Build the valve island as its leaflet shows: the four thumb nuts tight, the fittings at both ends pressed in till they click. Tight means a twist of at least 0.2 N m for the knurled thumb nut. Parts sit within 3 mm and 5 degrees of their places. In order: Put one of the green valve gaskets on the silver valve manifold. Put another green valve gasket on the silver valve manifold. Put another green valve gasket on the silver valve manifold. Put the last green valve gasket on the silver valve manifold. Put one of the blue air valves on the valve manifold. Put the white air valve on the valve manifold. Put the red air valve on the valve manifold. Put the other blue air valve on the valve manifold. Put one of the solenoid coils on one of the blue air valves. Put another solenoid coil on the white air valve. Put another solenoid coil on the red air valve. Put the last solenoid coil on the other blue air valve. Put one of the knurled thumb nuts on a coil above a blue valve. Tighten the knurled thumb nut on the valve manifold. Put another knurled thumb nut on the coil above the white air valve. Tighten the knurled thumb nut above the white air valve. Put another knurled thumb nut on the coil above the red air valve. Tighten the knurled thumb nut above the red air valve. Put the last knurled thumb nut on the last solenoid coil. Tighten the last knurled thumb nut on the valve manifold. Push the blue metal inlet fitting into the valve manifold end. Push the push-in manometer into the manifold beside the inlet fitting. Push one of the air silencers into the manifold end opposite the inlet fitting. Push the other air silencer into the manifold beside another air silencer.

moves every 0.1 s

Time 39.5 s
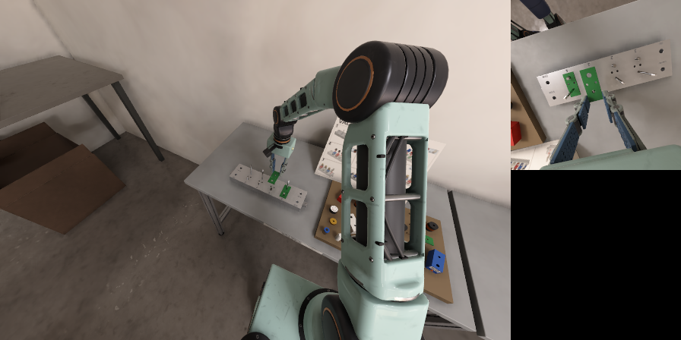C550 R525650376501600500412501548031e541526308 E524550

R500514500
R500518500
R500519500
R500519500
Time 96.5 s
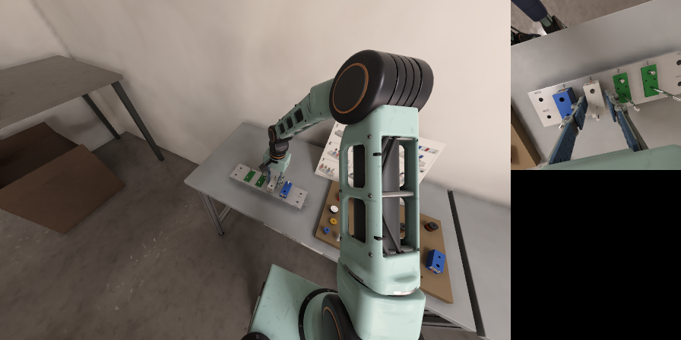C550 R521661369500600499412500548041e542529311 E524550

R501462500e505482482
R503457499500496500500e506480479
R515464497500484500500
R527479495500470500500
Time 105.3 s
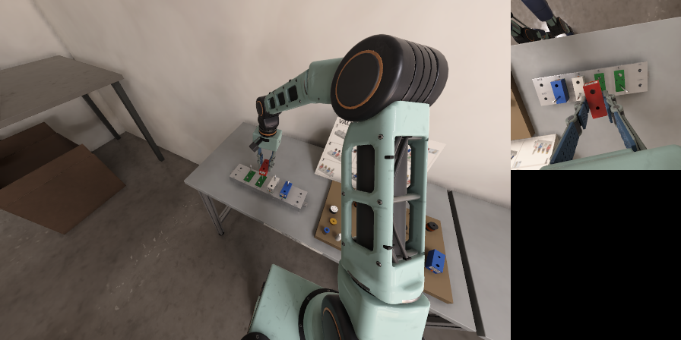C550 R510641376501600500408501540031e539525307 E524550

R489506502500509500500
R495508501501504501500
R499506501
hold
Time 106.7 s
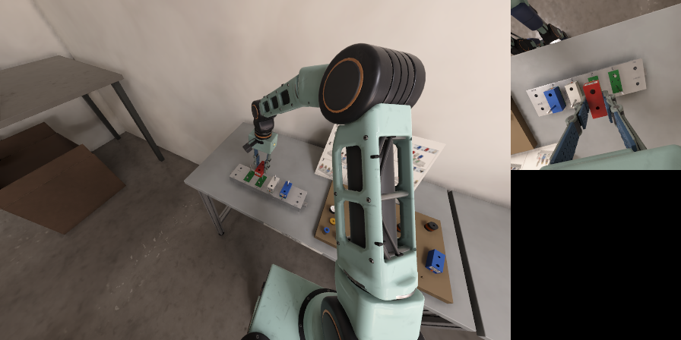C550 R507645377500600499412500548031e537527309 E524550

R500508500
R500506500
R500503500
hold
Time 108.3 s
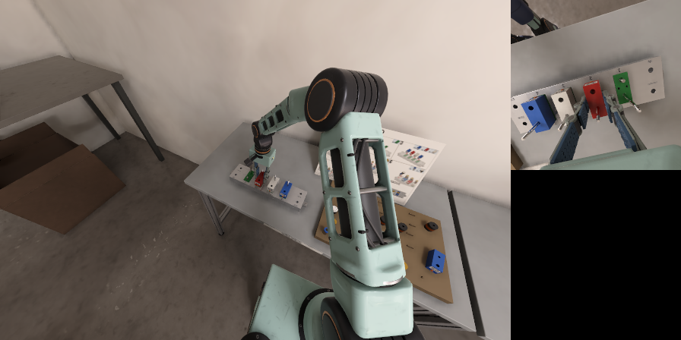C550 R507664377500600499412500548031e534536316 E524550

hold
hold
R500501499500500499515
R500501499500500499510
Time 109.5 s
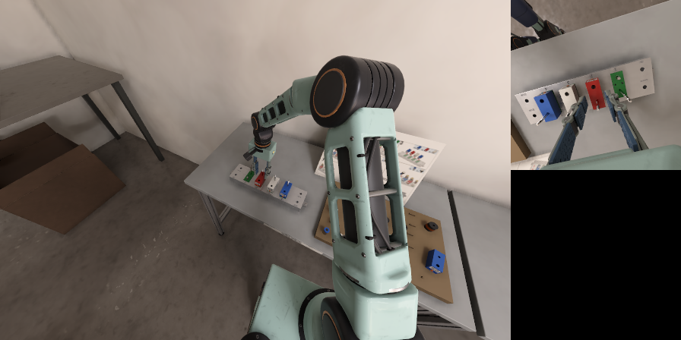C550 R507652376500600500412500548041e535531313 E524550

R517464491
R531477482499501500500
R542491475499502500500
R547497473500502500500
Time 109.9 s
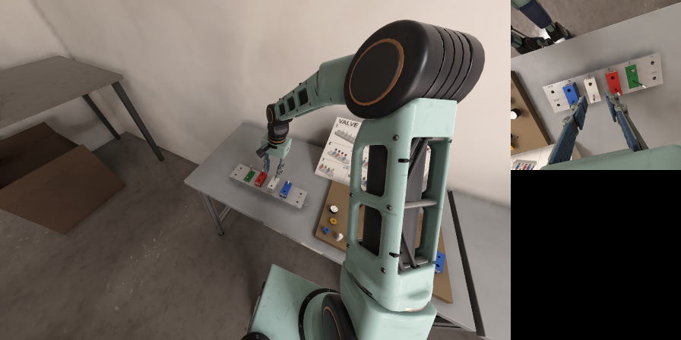C550 R521644368500600500413500550041e541521303 E524550

R548500472500502500500
R549500472499502500500e523486479
R549500472499502500500e522488480
R550501471499502500500e519489479
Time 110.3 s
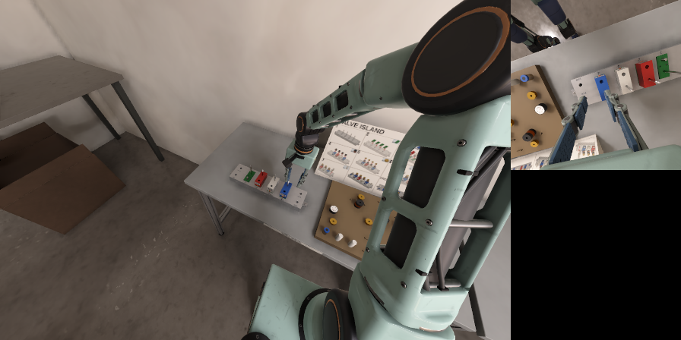C550 R542644356500600500415499553041e551514293 E524550

R549500471499503499500e516490480
R549500472
R549500472499502500500
R550501471499502500500
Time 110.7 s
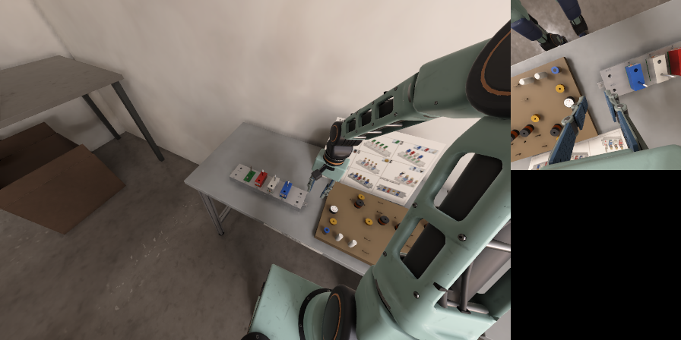C550 R564644343499600500417500556041e558510284 E524550

R549500471500502499500
R548500471500502499500
R549499472500502500500
R549500472499502500500
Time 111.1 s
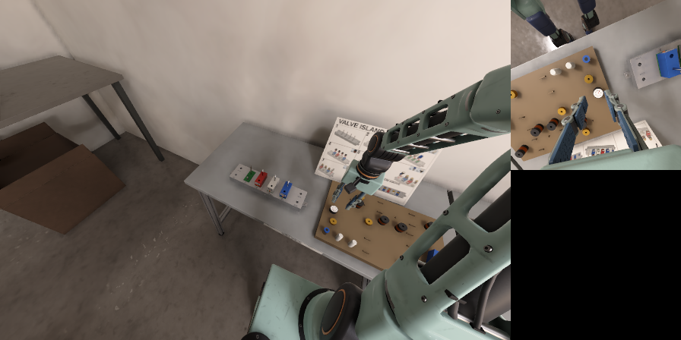C550 R582644333499600501418499558041e564508277 E524550

R549500472499502499500
R550500471499503499500
R549500471
R548500472500502500500
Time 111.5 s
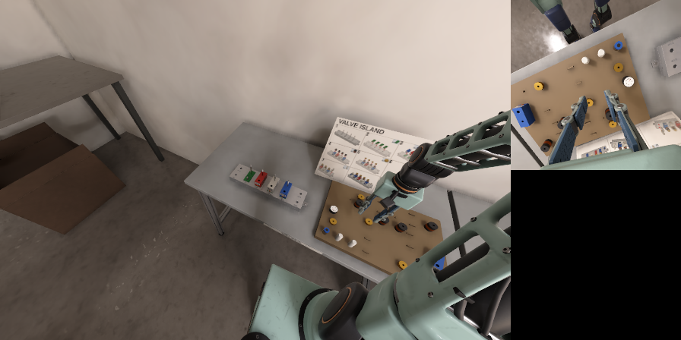C550 R606644319499600500420499560041e571508271 E524550

R549500471500502500500
R549500471499502499500
R549500472499503499500
R549501472
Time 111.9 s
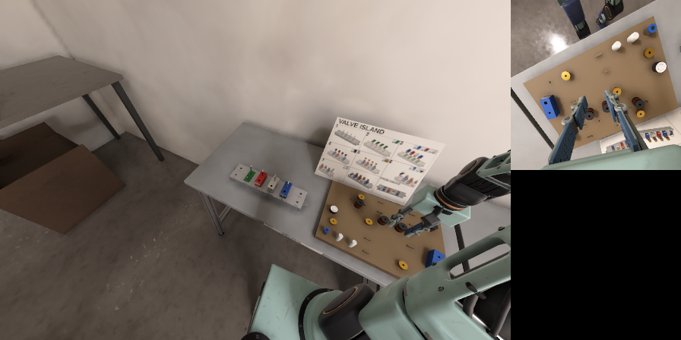C550 R627644307499600500423499563041e579511267 E524550

R549502471500502499500
R549504471500502499500
R548508472500502500500e529515489
R545514473500502500500
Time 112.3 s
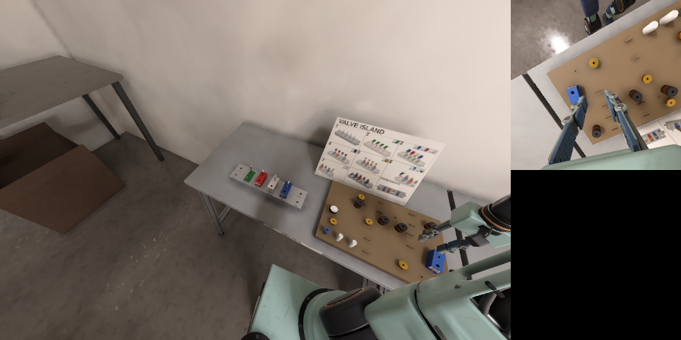C550 R648646294498600500424499565041e591516263 E524550

R540520477
R530522483
R519519489
R511513494
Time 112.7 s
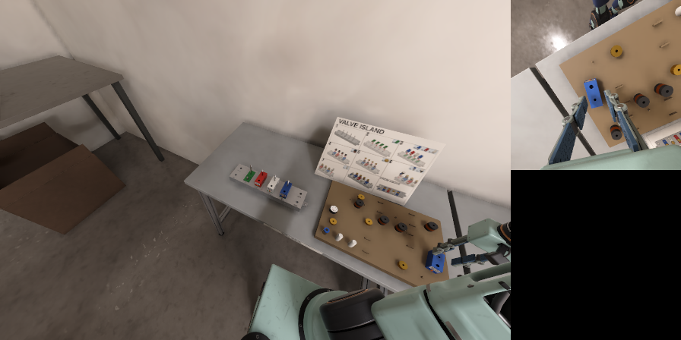C550 R660655287498600500425499566041e602524261 E524550

R505507497
hold
hold
hold
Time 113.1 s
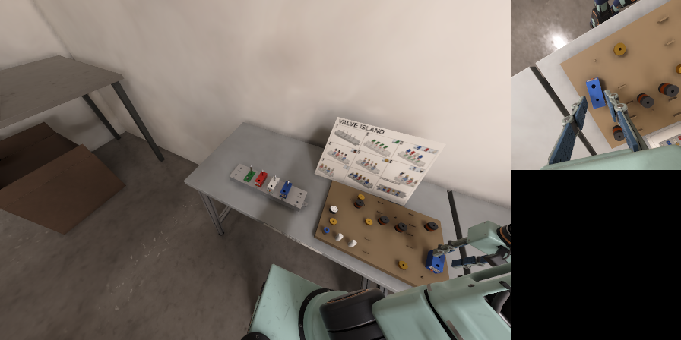C550 R661656287499600500425499566041e603525261 E524550

hold
hold
hold
R500507501
R500514501
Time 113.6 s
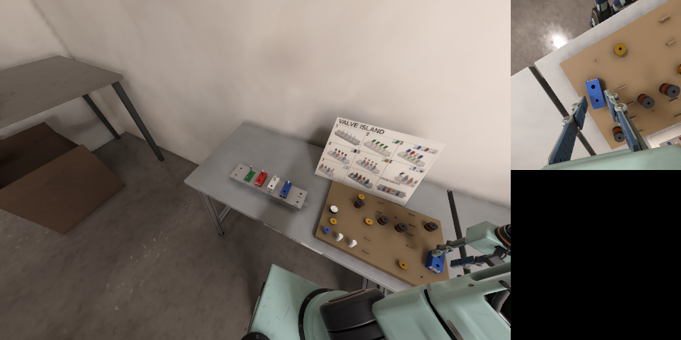C550 R660658287499600500425499566041e603526262 E524550

R500519500
R500519500
R500516500
R500513500
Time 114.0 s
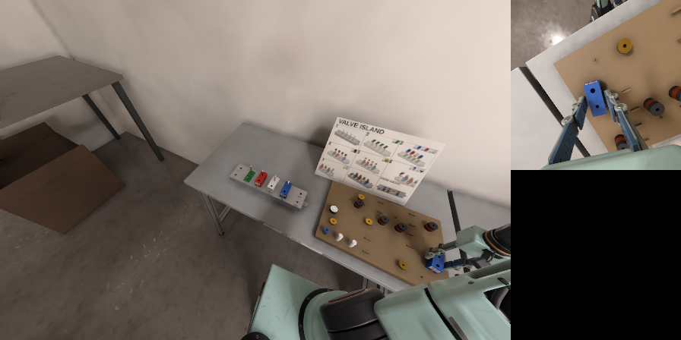C550 R660666287499600500425499566041e607530263 E524550

R500507500
hold
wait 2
R500500500500500500480
hold
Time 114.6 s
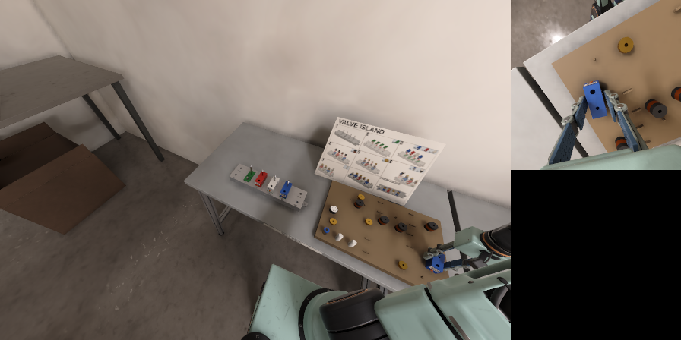C550 R660667287499600500425499566041e608531263 E524550

hold
hold
hold
hold
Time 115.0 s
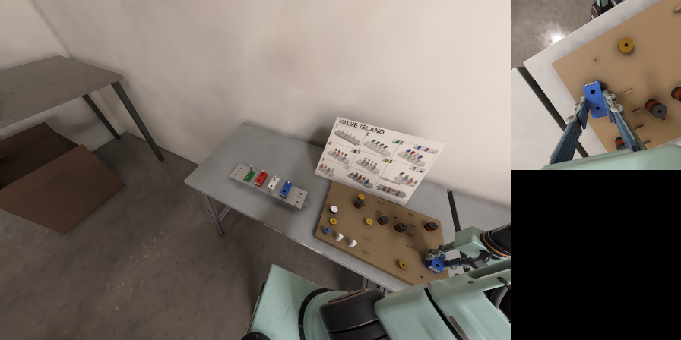C550 R660667287499600500425499566031e608531263 E524550

hold
hold
R500489500
R499477500
R496462502
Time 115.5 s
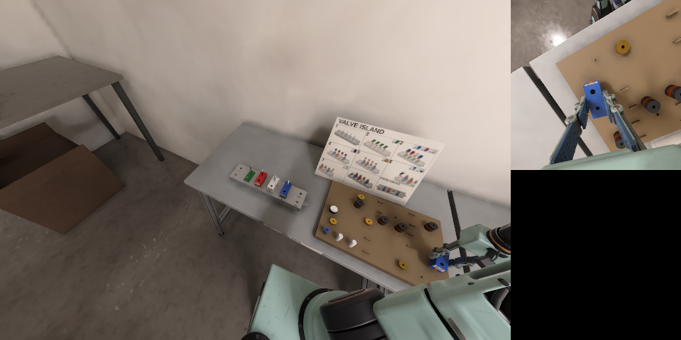C550 R660660287499600500425499566031e605528263 E524550

R491453505
R479454513
R466464520499499500500
R457478525499498500500
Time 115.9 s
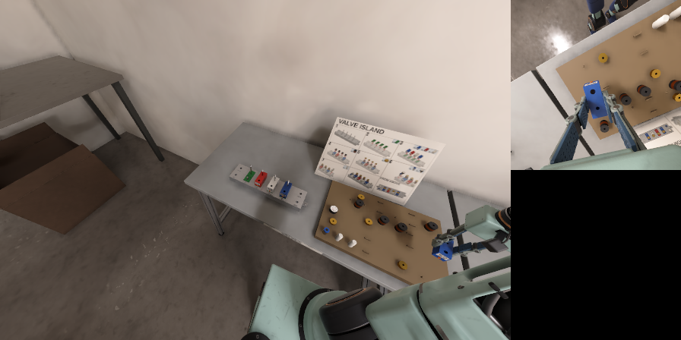C550 R649643294500600500424500565031e592517262 E524550

R453489527500498501500
R452497527500498501500
R452500528500498501500
R451500529500498501500
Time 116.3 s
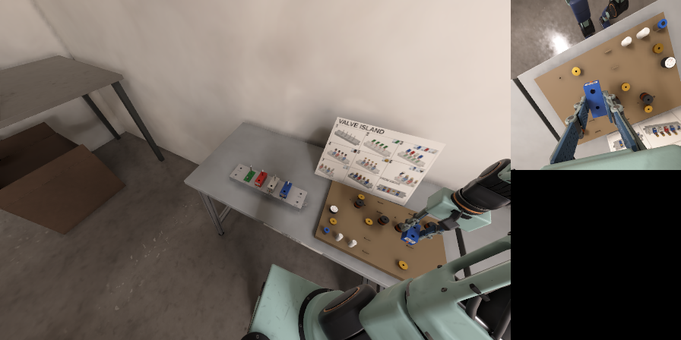C550 R629641305500600499422500563031e580511265 E524550

R450500530500498501500
R451500529500498500500
R451500528501498500500
R451500528501498501500
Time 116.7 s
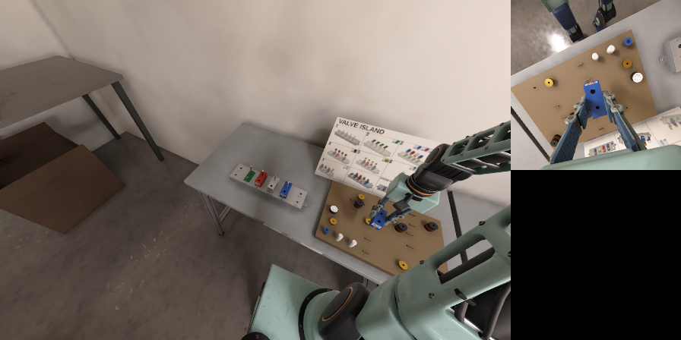C550 R607641318500600500420500560031e571508269 E524550

R452499529500498501500
R452499528500498501500
R451500529e489500509
R451500528501498500500
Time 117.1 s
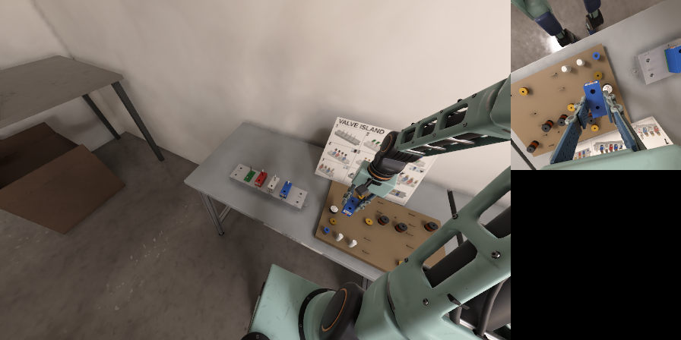C550 R586641330500600499419500559031e565507274 E524550

R451500529
R451500529500498501500
R450500529500498501500
R452500528500498501500
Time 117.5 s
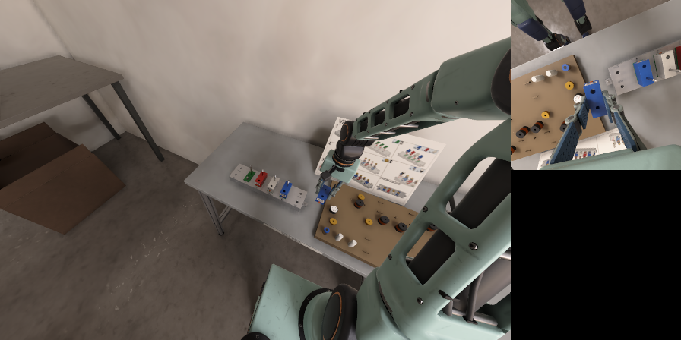C550 R565641343500600499417501556031e559509280 E524550

R452499527500498501500
R451499529501498500500
R450500529501498500500
R450500529
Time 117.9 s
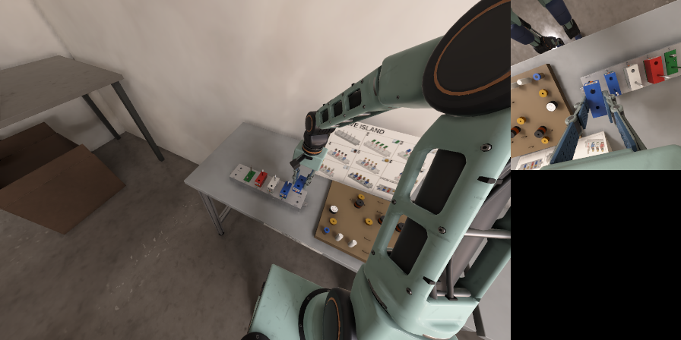C550 R543641355501600499416501554031e553512289 E524550

R452499528500498501500
R451499528
R450500528501498500500
R451500528501498500500
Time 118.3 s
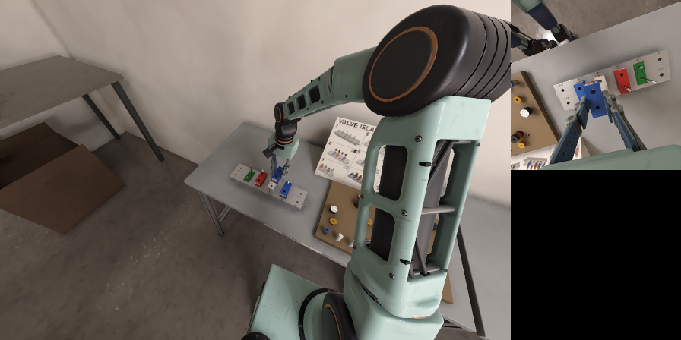C550 R522641367501600499414501551031e545518299 E524550

R451499528501498501500e483519523
R452500528501498501500
R453500528501498500500
R456501526501498500500
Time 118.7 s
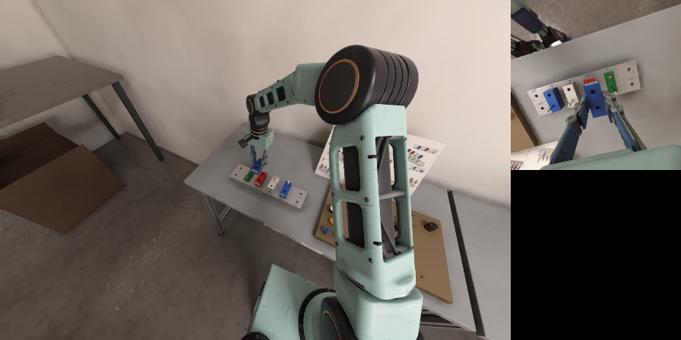C550 R501641379501600499413501549031e535527310 E524550

R465502521
R478505512
R489508506
R496507502
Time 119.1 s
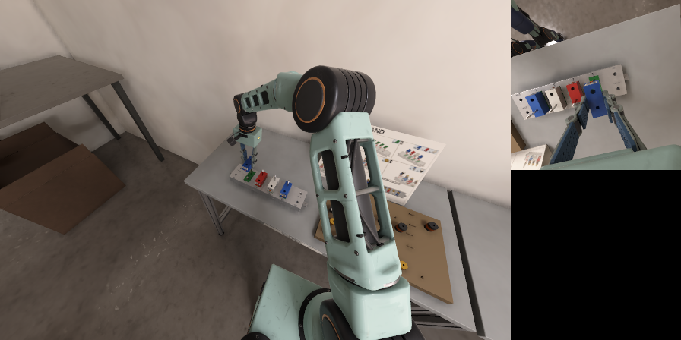C550 R493644384501600499412501548031e529534315 E524550

hold
hold
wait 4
R500502500500499500500
R500505500501499499500
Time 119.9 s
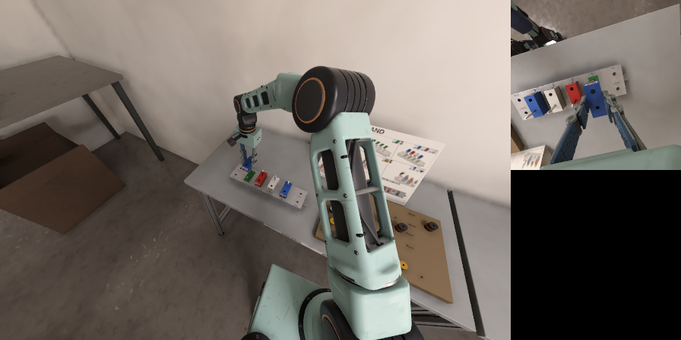C550 R492644384500600500412501548031e529535315 E524550

R500506500
R500506500
hold
hold
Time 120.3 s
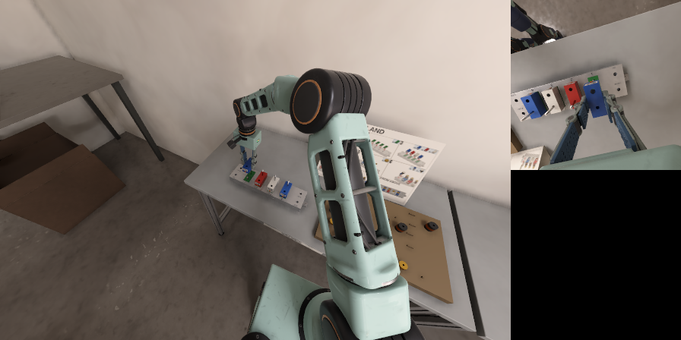C550 R492647384501600500412501548031e528535315 E524550

hold
R500508500
R500517500
R500523500
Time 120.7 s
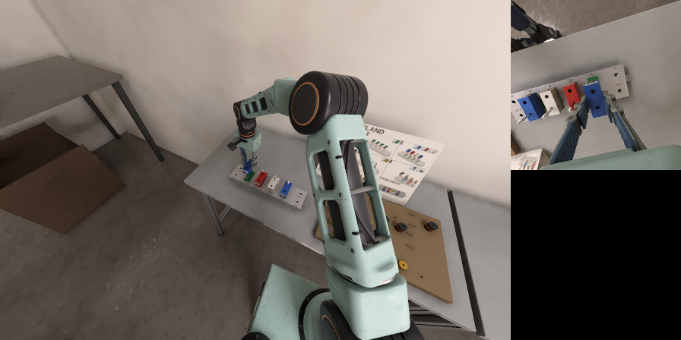C550 R492650384501600500412501548031e528537317 E524550

R501522500
R501519499
R500514500
R500512500
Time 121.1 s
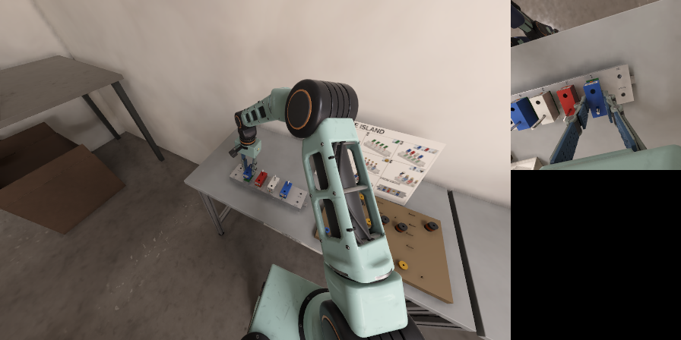C550 R493659384501600500412501548031e527541319 E524550

R500510500
R500509500
R500507500
R500504500
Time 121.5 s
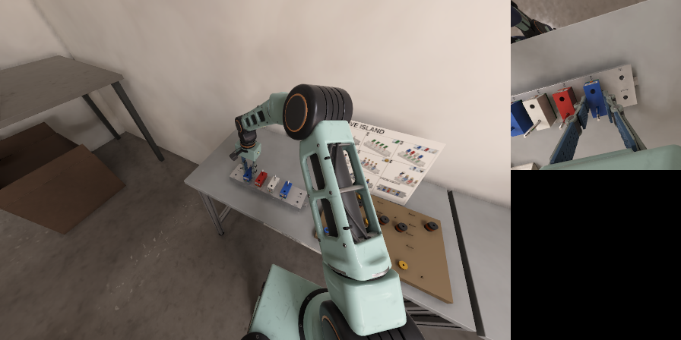C550 R493663384501600500412501548031e526543320 E524550

hold
hold
R500501500500500500514
R500501500500500500510
hold
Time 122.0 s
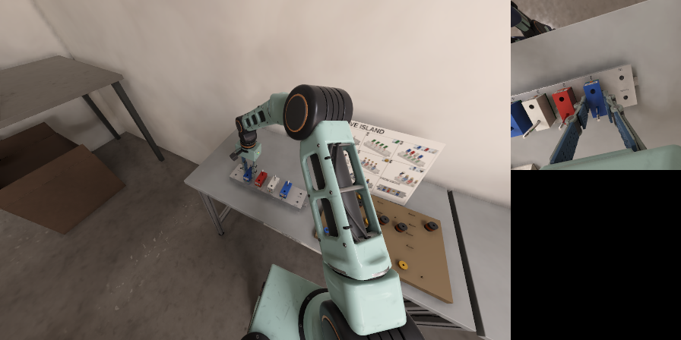C550 R493663384501600500412501548031e527543320 E524550

hold
hold
hold
hold
